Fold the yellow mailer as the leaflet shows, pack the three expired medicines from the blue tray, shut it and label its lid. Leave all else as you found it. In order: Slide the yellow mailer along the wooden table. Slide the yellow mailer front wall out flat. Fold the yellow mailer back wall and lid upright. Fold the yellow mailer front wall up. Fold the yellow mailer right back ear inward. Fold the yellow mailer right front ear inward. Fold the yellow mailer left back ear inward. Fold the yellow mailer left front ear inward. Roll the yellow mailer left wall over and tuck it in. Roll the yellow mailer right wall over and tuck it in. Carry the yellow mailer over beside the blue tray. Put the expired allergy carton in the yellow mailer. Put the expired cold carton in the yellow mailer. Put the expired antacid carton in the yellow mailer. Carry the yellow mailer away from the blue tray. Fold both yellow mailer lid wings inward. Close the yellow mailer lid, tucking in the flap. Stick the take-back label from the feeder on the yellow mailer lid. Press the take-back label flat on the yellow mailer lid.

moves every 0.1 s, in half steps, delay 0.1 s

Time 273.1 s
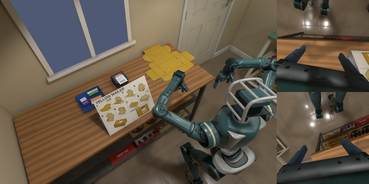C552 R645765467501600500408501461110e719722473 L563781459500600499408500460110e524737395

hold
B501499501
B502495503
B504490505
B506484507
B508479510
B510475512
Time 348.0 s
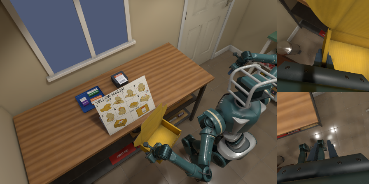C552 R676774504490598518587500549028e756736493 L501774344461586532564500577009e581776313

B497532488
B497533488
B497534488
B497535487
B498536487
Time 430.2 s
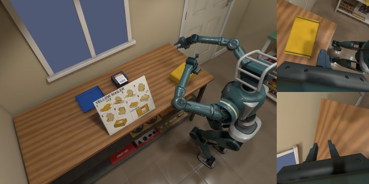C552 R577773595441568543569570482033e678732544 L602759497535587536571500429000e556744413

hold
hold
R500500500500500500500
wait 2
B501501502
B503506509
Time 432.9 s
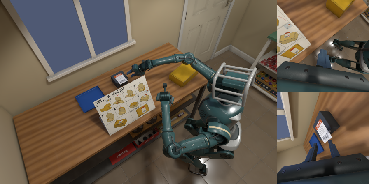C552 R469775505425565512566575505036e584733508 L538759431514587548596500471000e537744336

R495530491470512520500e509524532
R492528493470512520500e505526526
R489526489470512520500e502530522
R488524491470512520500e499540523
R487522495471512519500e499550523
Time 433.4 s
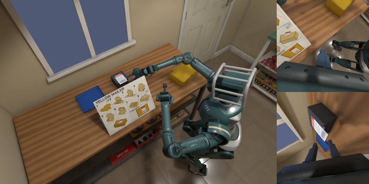C552 R466783502415552505549584476036e586739515 L538759431514587548596500471000e537744336

R487518495472512517500e498554521
R485516494474510517500e497574523
R482514497481508514500e494586515
R474518505491506507500e485568494
R465520506497502503497e477546476
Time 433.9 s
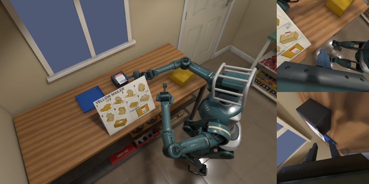C552 R462787501408540503534582453036e585756520 L538759431514587548596500471000e537744336

R461518506e473534465
R470506510500500500485e480518470
R484486509
R493476506
hold
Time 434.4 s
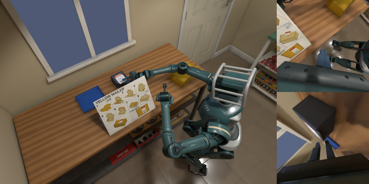C552 R455788503408539503533582453018e579763513 L538759431514587548596500471000e537744336

R499498502
hold
R500500500500500500482
hold
hold
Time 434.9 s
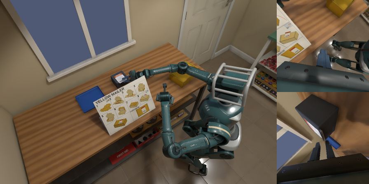C552 R455787503408539503533582453014e579762513 L538759431514587548596500471000e537744336

hold
hold
hold
hold
hold
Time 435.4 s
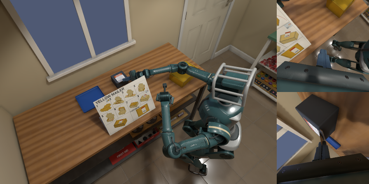C552 R454787503408539503533582453000e579762513 L538759431514587548596500471000e537744336

R501478496
R501456496
R499438502
R494436510
R489442517
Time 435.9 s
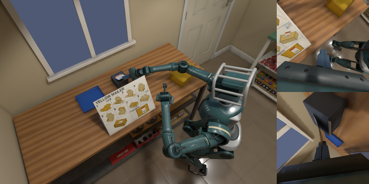C552 R454779503408539503533582453000e579759513 L538759431514587548596500471000e537744336

R486452520
R489470517
R494484509
hold
hold
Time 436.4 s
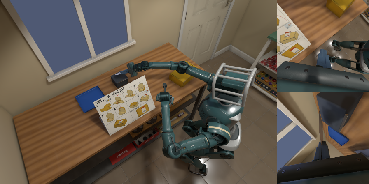C552 R452768507408539503533582453000e577755508 L538759431514587548596500471000e537744336

hold
B499499498
B497495491
B493488482
B490482472
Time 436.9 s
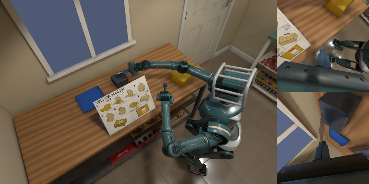C552 R454768511408539505532582453000e579755509 L540759433515587548595500469000e537744337

B486477464
B483474457
B481470452
B480468448
B479466445
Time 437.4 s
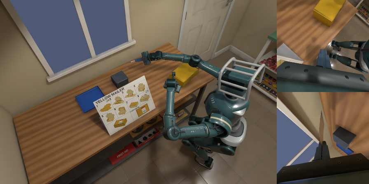C552 R485768548410539519525582448000e605755525 L557759458522587545589500455000e539744361

B478466444
B479467446
B480469449
B482471453
B484475459
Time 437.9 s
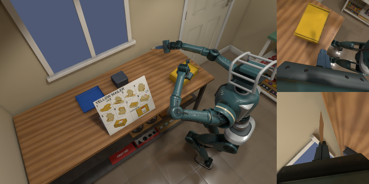C552 R529768586415539535514582444000e646755542 L583759484530587540579500439000e548744395

B487480467
B491485475
B495490484
hold
hold
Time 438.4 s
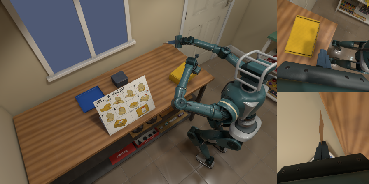C552 R560768605420539545508582443000e671755548 L602759497535587536572500430000e556744413

hold
hold
hold
hold
hold
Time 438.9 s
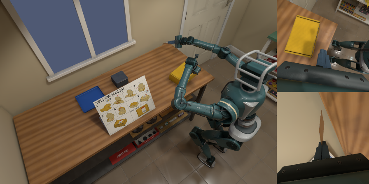C552 R559768605420539545508582443000e670755548 L601759497535587536572500430000e556744413

R516494470500492500500 L489504511499500502500
R534490441500484500500 L477510521497500503500
R547492426500482500500 L472512528
R549494414500478500500 L467512530497502503500
R552494407501476498500 L464514531496502505500
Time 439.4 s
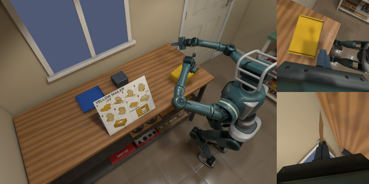C552 R567767592415539536514582444000e684754555 L596761502534588534571500430000e557744416

R554494407500474500500e575494521 L465514533496500505500
R555498406500474500500 L465514533497500503500
R555500406501474498500 L465514533497500503500
R555502406501476498500 L463512533496500505500
R555504406500476500500e558502506 L463512533496502505500
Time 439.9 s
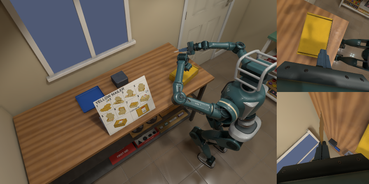C552 R581766567409539516526582449000e704753560 L586765511531590531571500429000e558745424

R555508406500474500500e555500503 L465514533497502503500
R556510404500474500500e551502501 L465514533497500503500
R554512407500476500500e548504500 L466514532496500505500
R551512415500476500500 L469512529
R540512432501480498500 L473510524499500504500
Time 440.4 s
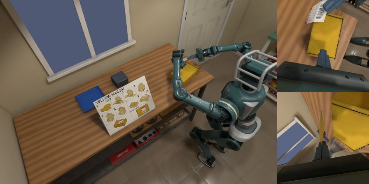C552 R596768541408538496536582456000e718754561 L577769520528592527570500428000e561745433

R523508458501488498500 L483506515
R511504478 L493502506
hold
hold
hold
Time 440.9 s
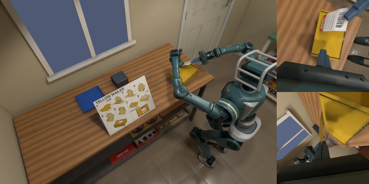C552 R601769533409539490540582459000e723755561 L574770523527593527570500428000e562745437

R486504488 L515514521
R474512479 L531530540
R484532481 L536538549
R501550486 L537534547
R514552486e510528502 L539534548
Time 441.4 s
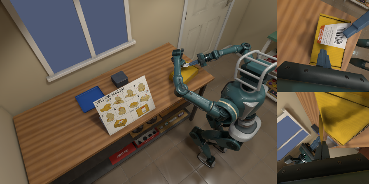C552 R598772530409539489540582459000e718757561 L579775530527593526570500428000e565747442

R516546487e514522501 L537534547
R511544489e508534501 L535534546500500500500
R507542492e504544500 L534534544e526508536
R503526497e504532500 L521530528
L507522509e501506503
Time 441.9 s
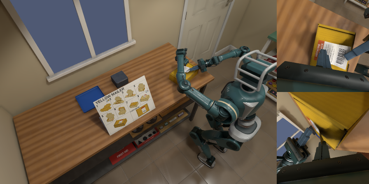C552 R601786527409539489540582459000e720766562 L590785543527593526570500428000e572750454

L499522497e495516496
L498520499
L500510500
hold
R500502500
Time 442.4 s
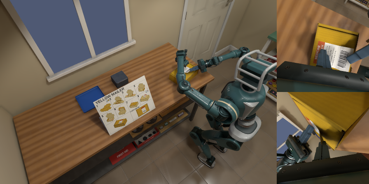C552 R601786527409539489540582459000e720768562 L590788543527593527570500429000e571752454

hold
hold
hold
R499496502
R497494503500500500514
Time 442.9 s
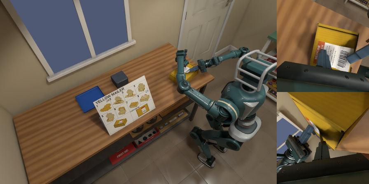C552 R601786527409539489540582459000e720768562 L590788543527593527570500429000e571752454

R497494503
hold
R499500502
R504502501
R524500499e522488498
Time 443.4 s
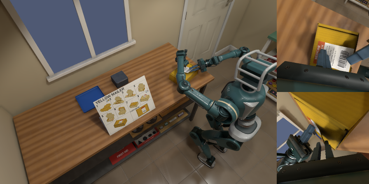C552 R601785527409539489540582459014e720768562 L590788543527593527570500429000e571752454

R546496497
R555494496
R554494500500500500509 L502508501
R555488513 L503494499
R554482528500498500512 L509482493
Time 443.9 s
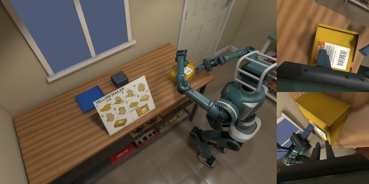C552 R613784527408539489540582459022e732766560 L590788543527593527570500429000e572753454

R554478532e571480474 L527480474
R550478531e567482473 L541492456
R529488518 L531506465
R508498507 L514516486
L503518499
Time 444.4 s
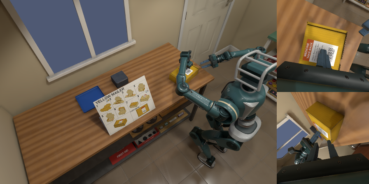C552 R625779533408539489540582459029e749763554 L597787536527593526570500429000e568750449

L501516498
L501510498
hold
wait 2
L503492497
L507480492
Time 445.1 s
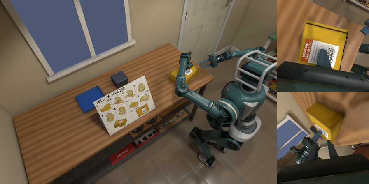C552 R625779534408539489540582459029e749763554 L597789536527593526570500429000e567752448

L525480475
L537492461
L529504471
L513514488
L503520497
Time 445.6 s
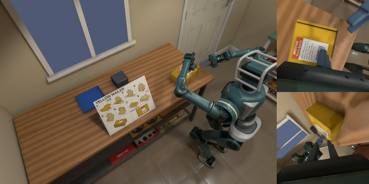C552 R625779534408539489540582459029e749763554 L604787529527593526570500429000e565750444

L501518498
L501512498
hold
hold
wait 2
L500480500
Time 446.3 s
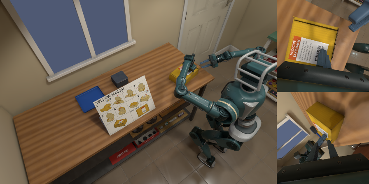C552 R625779534408539489540582459029e749763554 L604789529527593527570500429000e564752444

L500454500500502500513
L492442499
L481446494500500500525
R500500500 L461452491
L441458487500500500520
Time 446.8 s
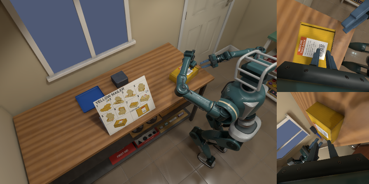C552 R625779534409539489540582459029e749763554 L601777528527593526570500428025e565747444

L422468484
L412476482498500499514
L413486480
L421492481
L449498488
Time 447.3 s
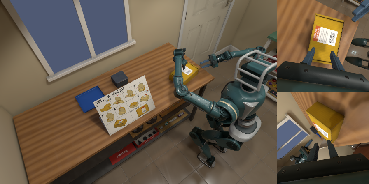C552 R625779534409539489540582459029e749763554 L579770524528593526569499428050e563745439

L474500496
L490500498
hold
L500500500
hold
L504500506500500500491
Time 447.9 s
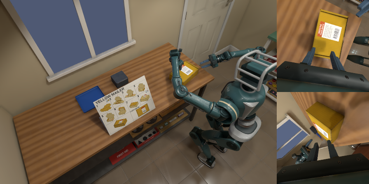C552 R625779534409539489540582459029e749763554 L574770523527593526569500428050e563745437

L519504527
L536508551500498500482
L542516562
L541522559499500502484
L538532556502500501500
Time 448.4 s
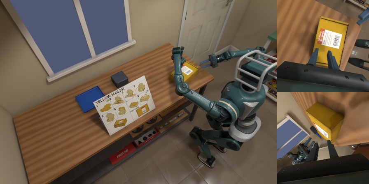C552 R625779534409539489540582459029e749763554 L580771532527593526570499429030e567745446

L536540551502500501479
L527550541
L519552527500498500500
L508544512
L503532503
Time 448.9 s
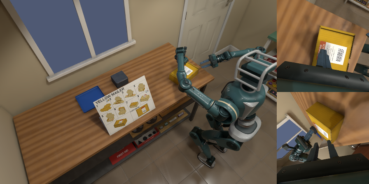C552 R625779534409539489540582459029e749763554 L589783544527593526570500429000e573750456

L500526500e494504493
L500522500e495504496
L498512499
hold
L498514499
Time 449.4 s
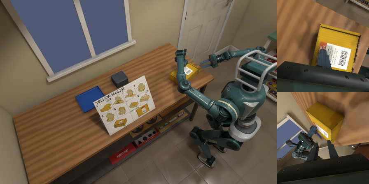C552 R625779533408539489540582459029e749762554 L589788544527593527571501429000e572752455

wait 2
L498488499
L498464499498500499513
L497446497
L492448488500500500525
L482454476
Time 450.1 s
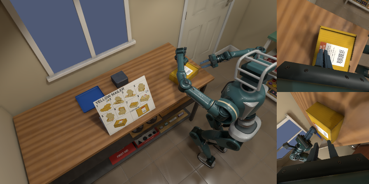C552 R625779534409539489540582459029e749762554 L589782544527593527571500429008e573749455

L472458461500500500522
L463464447
L456470437500500500516
L455480435
L458490438
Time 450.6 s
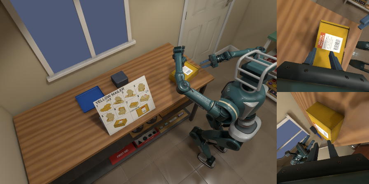C552 R625779534408539489540582459029e749762554 L580771533527593527571500429047e567745446

L471498458
L487500480
L496500494
hold
L500500500
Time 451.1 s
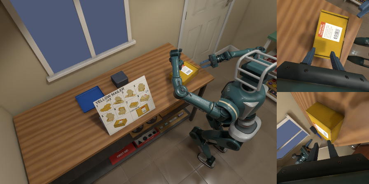C552 R625779534409539489540582459029e749762554 L574770523527593527571500429050e562745437

hold
hold
hold
hold
hold
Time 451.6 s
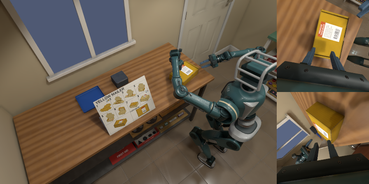C552 R625779534409539489540582459029e749762554 L574770523527593527571500429050e562745437

hold
hold
hold
hold
hold
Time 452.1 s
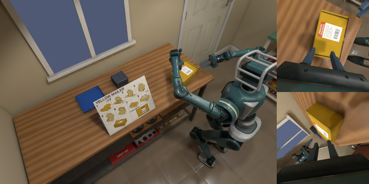C552 R625779534409539489540582459029e749762554 L574770523527593527571500429050e562745437

done
